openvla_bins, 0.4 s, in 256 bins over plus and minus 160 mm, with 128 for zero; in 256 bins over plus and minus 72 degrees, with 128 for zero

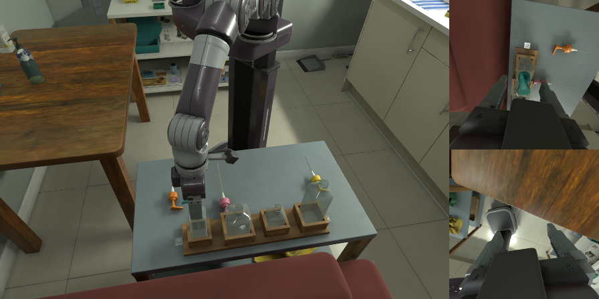R -509 -545 1106, 0 69 72, -68 -53 51, 94. L -70 125 702, -1 70 71, -11 -71 70, 70. Camera 789, 0 -69 -72

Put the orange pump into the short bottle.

128 128 128 128 128 128 255 113 84 110 129 101 100 189
